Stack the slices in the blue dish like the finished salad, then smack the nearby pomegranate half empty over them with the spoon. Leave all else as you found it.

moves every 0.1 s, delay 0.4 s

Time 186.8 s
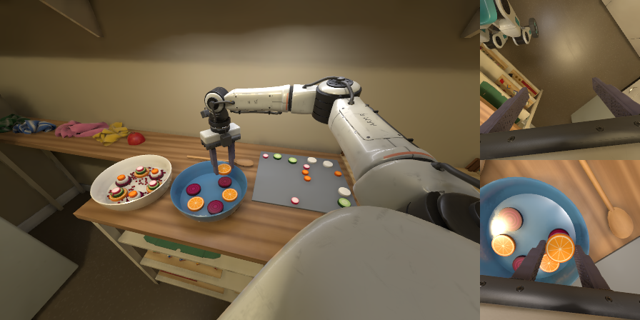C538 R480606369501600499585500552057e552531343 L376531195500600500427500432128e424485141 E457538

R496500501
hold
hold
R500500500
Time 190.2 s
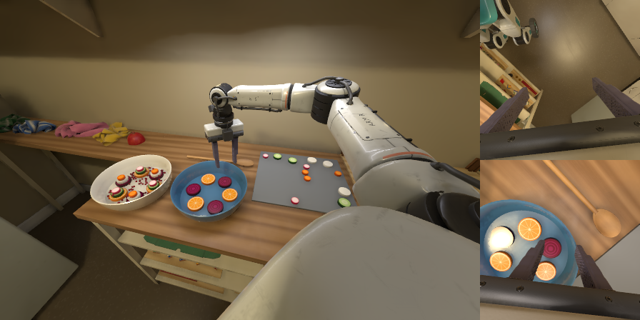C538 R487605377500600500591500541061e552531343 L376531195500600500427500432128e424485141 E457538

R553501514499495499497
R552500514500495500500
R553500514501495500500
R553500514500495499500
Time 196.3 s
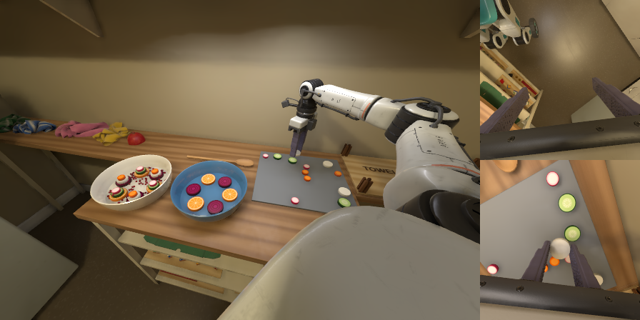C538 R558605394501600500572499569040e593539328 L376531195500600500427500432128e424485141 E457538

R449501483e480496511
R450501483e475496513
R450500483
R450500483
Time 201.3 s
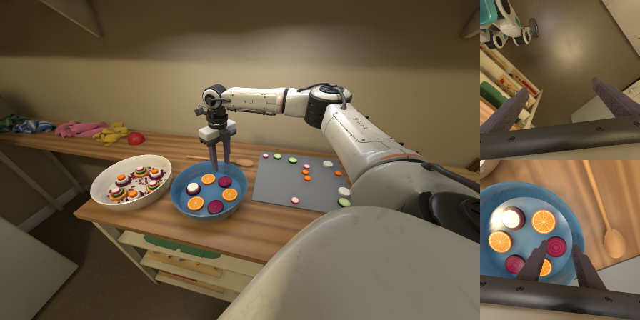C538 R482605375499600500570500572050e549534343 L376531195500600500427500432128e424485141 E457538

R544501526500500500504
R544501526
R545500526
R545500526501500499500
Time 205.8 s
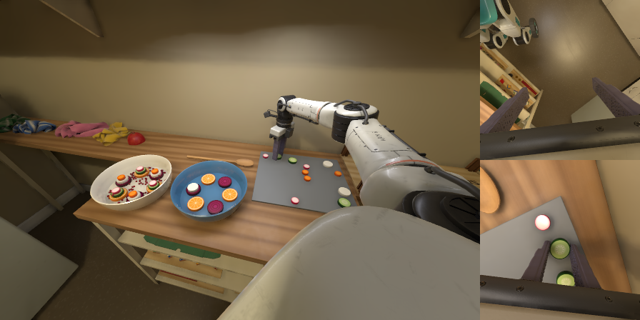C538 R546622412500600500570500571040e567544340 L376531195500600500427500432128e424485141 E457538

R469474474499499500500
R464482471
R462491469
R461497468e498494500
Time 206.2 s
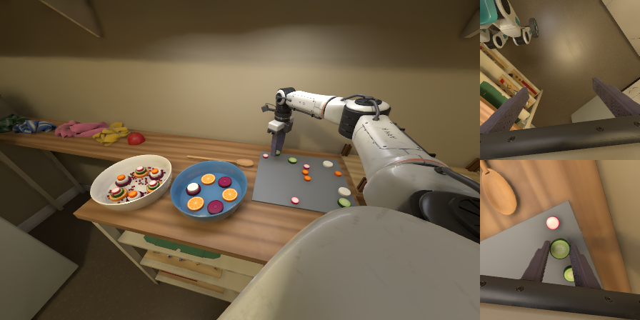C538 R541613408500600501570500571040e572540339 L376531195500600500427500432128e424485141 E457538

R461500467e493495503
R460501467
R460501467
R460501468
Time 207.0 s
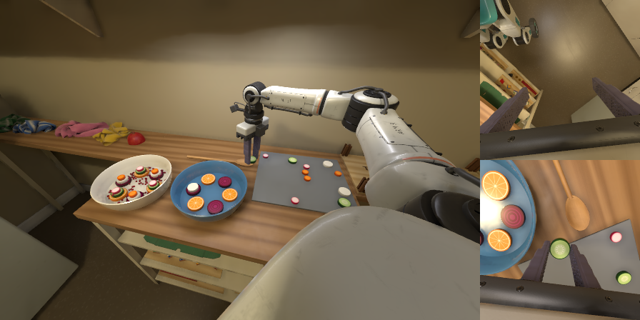C538 R508605381500600500569499572040e571536339 L376531195500600500427500432128e424485141 E457538

R461501468
R461500468
R460500467500499500500
R460501467
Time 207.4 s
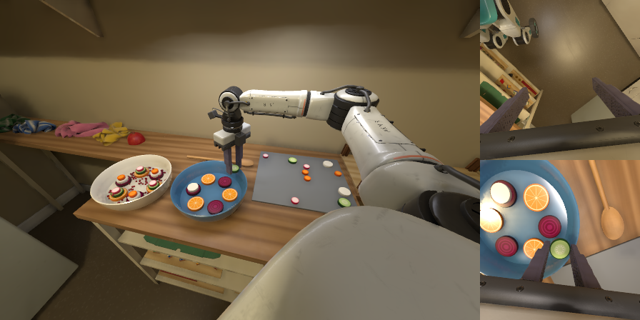C538 R490605367500600500569500572040e561535342 L376531195500600500427500432128e424485141 E457538

R462501469
R470500476
R479500483
R489500491
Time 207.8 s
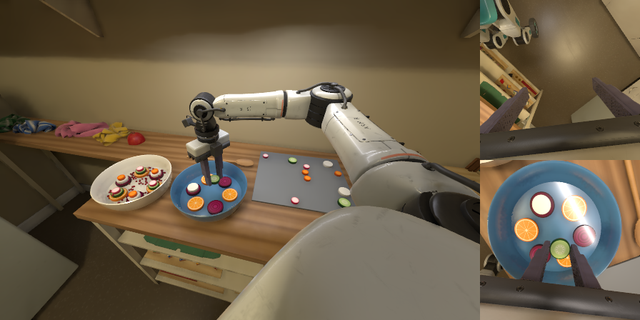C538 R473605352501600500569499572040e547534343 L376531195500600500427500432128e424485141 E457538

hold
hold
L500500499
R500500500
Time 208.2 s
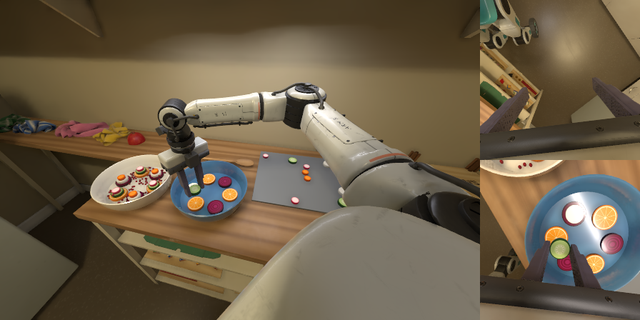C538 R459605341501600500569499573040e534534342 L376531195500600500427500432128e424485141 E457538

hold
R500505500 L500500501
R501514500500500501500
R501523500
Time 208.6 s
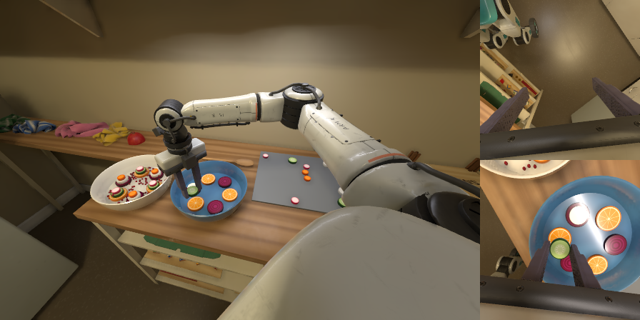C538 R458605340500600500569500573040e533534342 L376531195500600500427500432128e424485141 E457538

R500528500
R500525500e498509500
R500518500e499505500
R500510500500500500506e500503500
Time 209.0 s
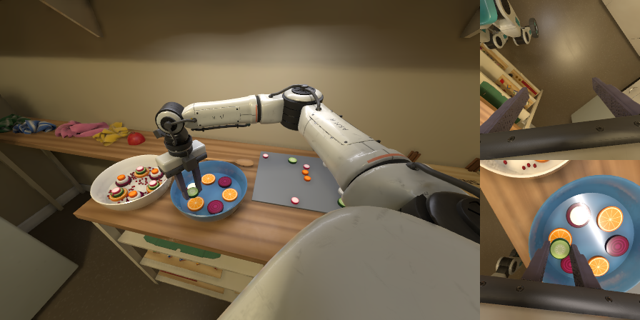C538 R459608340500600500569500573040e534535342 L376531195500600500427500432128e424485141 E457538

Re500502500
hold
hold
R500496500
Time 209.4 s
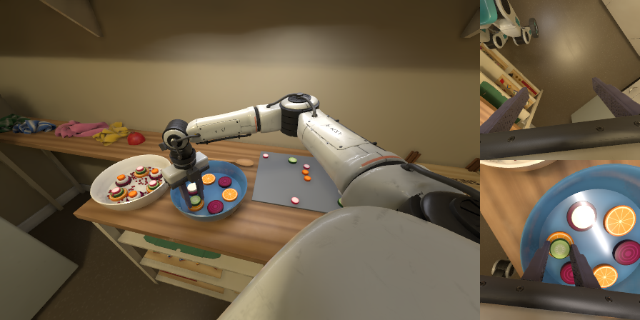C538 R459619340500600500569500573040e533539343 L376531195500600500427500432128e424485141 E457538

R500488500
R501478500
R504468500
R514468501500501500500
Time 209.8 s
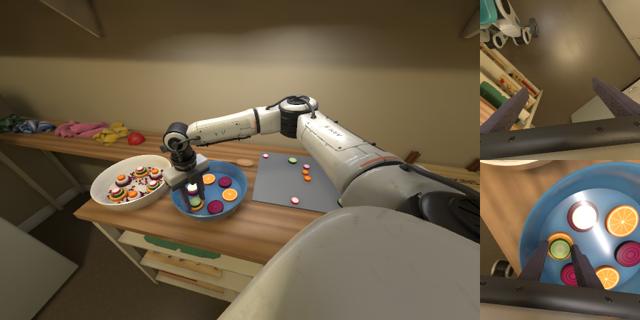C538 R459620340500600500569500573046e533540343 L376531195500600500427500432128e424485141 E457538

R528479503500502500500
R541491505499504500503
R548497505499504500500
R551500505500504499500e549499496
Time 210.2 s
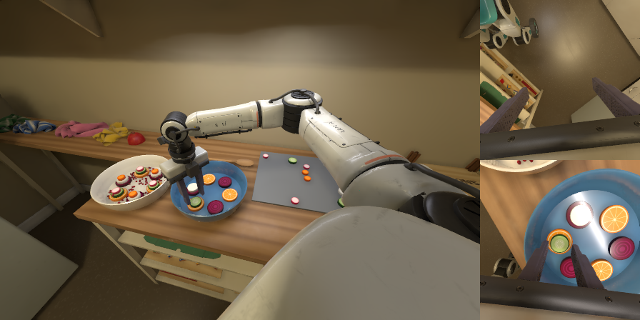C538 R459611340500600500569500573046e535536343 L376531195500600500427500432128e424485141 E457538

R551501505500504499500 L500500499
R550501505499504499500
R551501505499504499500
R552501505500505499500 L500500501
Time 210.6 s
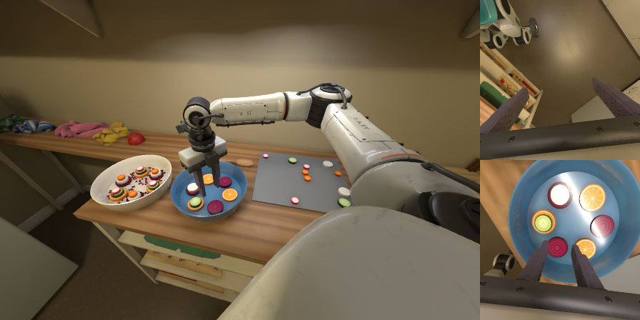C538 R476605342499600500572501569047e552534343 L376531195500600500427500432128e424485141 E457538

R552501505500505499500
R551500505500504500503
R551500505500504500500
R551501505500505499500
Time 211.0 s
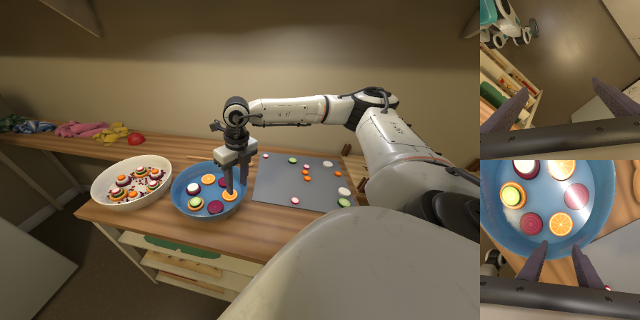C538 R499605344499600500576501564049e574536338 L376531195500600500427500432128e424485141 E457538

R551501505500505499500
R551501505500504499500
R551501505499504499500e527511465
R551501505499504499500e524513465
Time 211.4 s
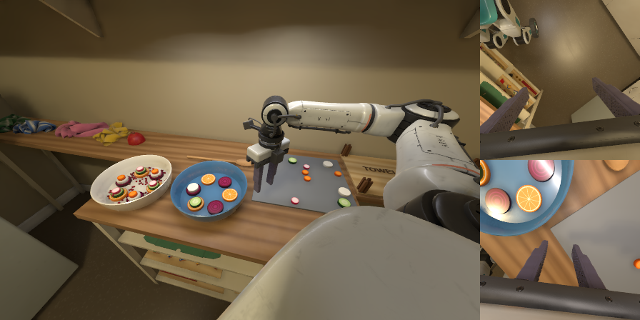C538 R522605347499600500581501559049e595539326 L376531195500600500427500432128e424485141 E457538

R551500505500504499500
R551500505500505499503
R551501505500505499500
R551501505500504499500
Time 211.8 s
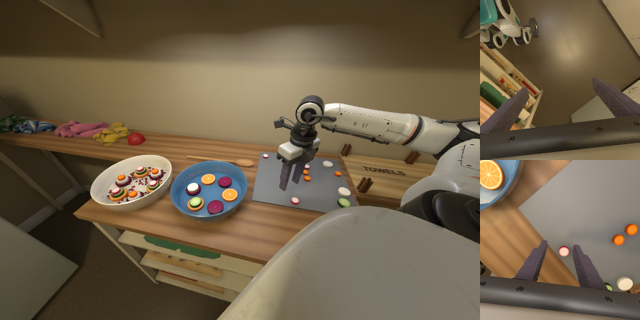C538 R544605349499600500585501553052e609543310 L376531195500600500427500432128e424485141 E457538

R551500505500504500500e509506474
R551500505500504500504e507506477
R551501506501504499500e505504481
R545501505500504499500e503501488
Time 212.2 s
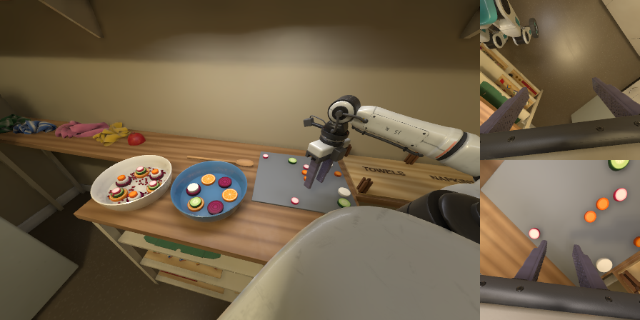C538 R567606351499600500588501547052e617547295 L376532195500600500427500432128e424485141 E457538

R533500503500503499500e502500492
R520500502500502499500
R508500501
hold
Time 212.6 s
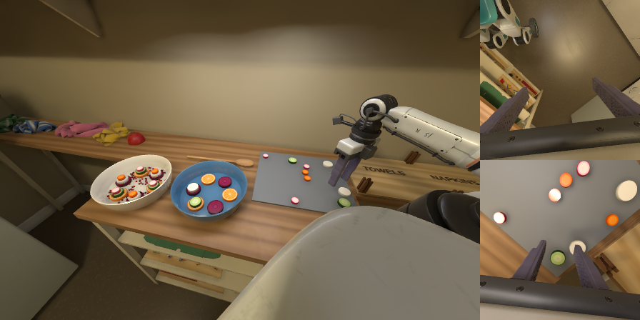C538 R590606353499600500591501542056e621549285 L376531195500600500427500432128e424485141 E457538

hold
R500500500
R500502500
R500511501
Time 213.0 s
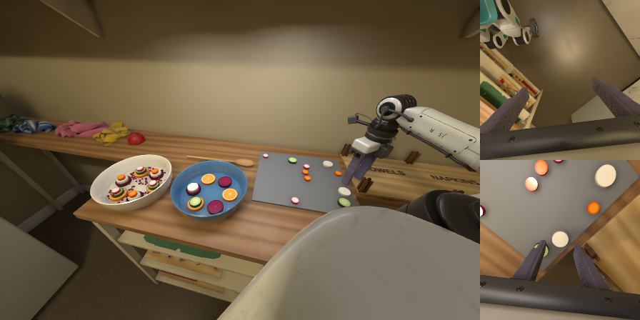C538 R600606354499600499592501539056e621549283 L376531195500600500427500432128e424485141 E457538

R500521501501500499500
R500529500e500505497
R500531500e500506497
R500525500e500504498
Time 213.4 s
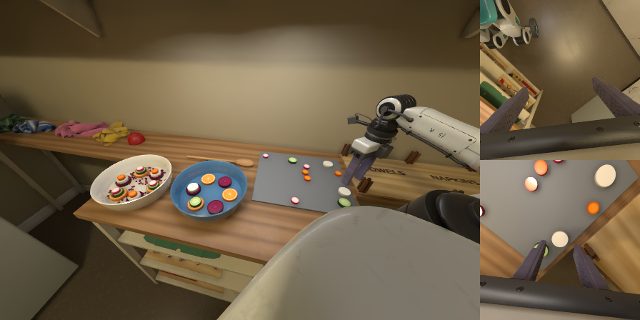C538 R600606354500600500592501539056e621549283 L376531195500600500427500432128e424485141 E457538

R500516500
R500507500
R500502500
hold
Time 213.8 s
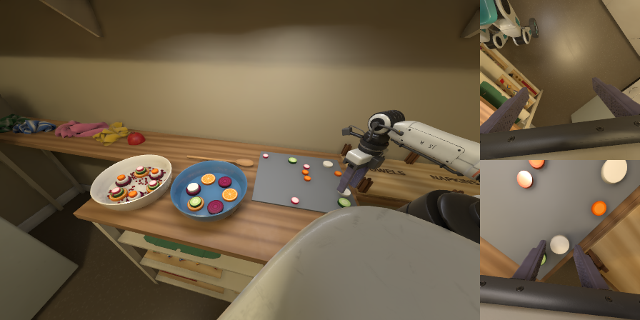C538 R600618354501600500592499539056e621550282 L376531195500600500427500432128e424485141 E457538

R500500500500500500497
R500500500500500500496
hold
R500500500500500500497
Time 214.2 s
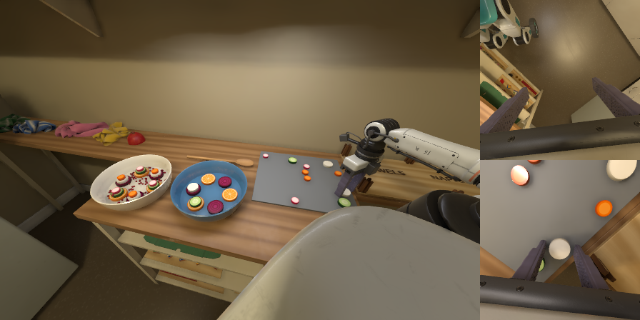C538 R600622354500600500592499539056e621551282 L376531195500600500427500432128e424485141 E457538

hold
R500500500500500500497
hold
R500500500500500500497
hold
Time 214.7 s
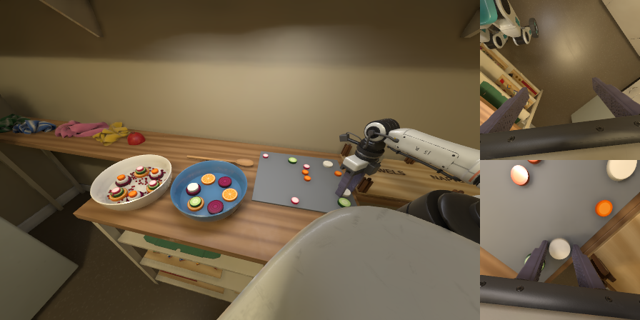C538 R600622354500600500592499539049e621551282 L376531195500600500427500432128e424485141 E457538

R500500500500500500497
hold
hold
R499498500
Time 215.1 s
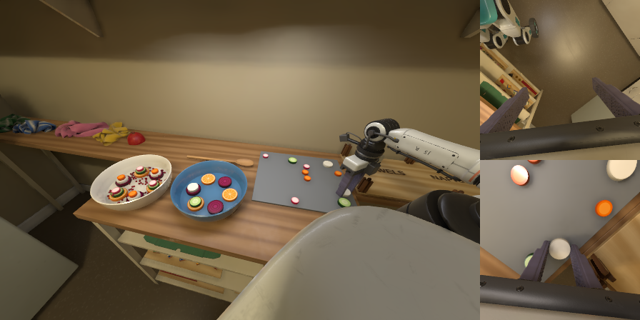C538 R600622354500600500592499539043e621551282 L376531195500600500427500432128e424485141 E457538

R499492500
R497486500500500500497
R487478498500500500496
R475472497500500500509e499500505
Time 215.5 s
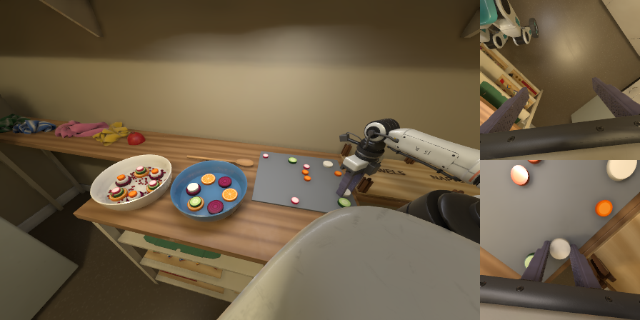C538 R600622354500600500592500539040e621551282 L376531195500600500427500432128e424485141 E457538

R465471495500500500497
R459475494500500500496
R455483493499500500509
R452491494e494498522
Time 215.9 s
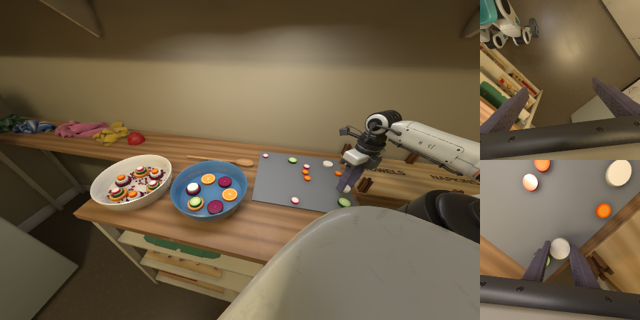C538 R596614354500600501592499539038e621549282 L376531195500600500427500432128e424485141 E457538

R450497494499500501509e491498526
R449500493e489496528
R449501493500499500500e488493530
R449501493e483493533
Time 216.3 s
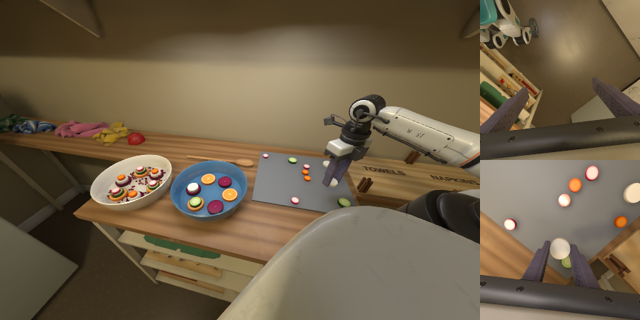C538 R577605351501600501592499539039e620548288 L376531195500600500427500432128e424485141 E457538

R449501492
R449500493
R449502493
R449501493
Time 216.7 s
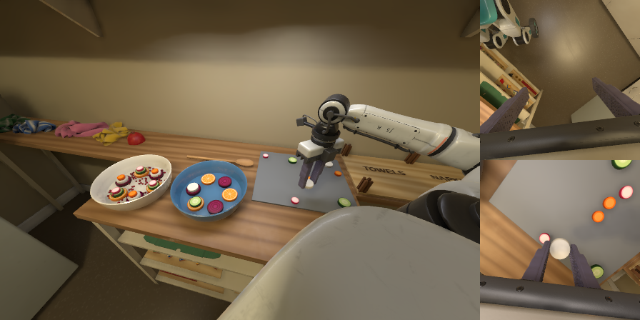C538 R555605348501600500592498539039e615546301 L376531195500600500427500432128e424485141 E457538

R449500493500499501500
R449500493
R449501494
R449501494
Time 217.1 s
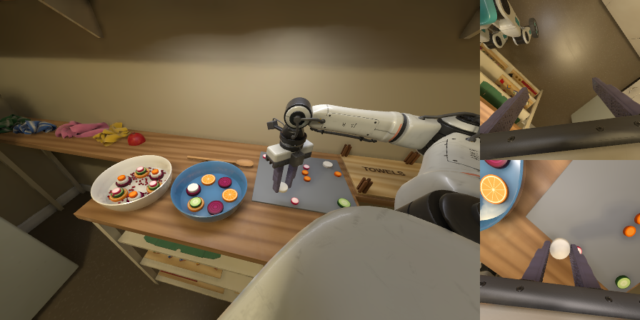C538 R532606345502600501592498539039e604542318 L376532195500600500427500432128e424485141 E457538

R449500493
R449500493
R450501493e453492514
R452501493
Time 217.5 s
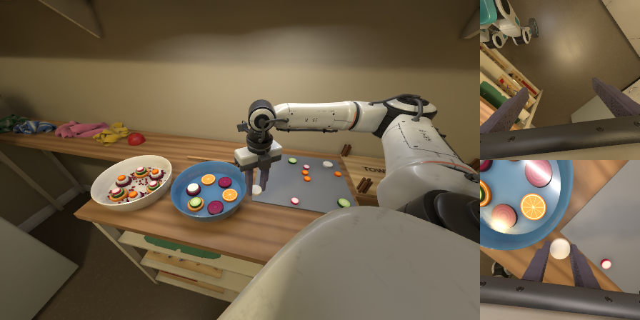C538 R509606342501600501592499540039e586538332 L376532195500600500427500432128e424485141 E457538

R461499495500499501500
R473500497
R487500498
R496500499
